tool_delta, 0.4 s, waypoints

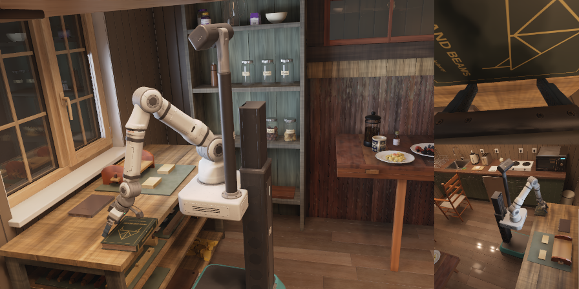R -515 805 1413, -52 84 13, -24 0 -97, 100. Base. Camera 839, -2 31 95, 100 7 0

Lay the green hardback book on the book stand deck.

R509496470503501502496 B500500500
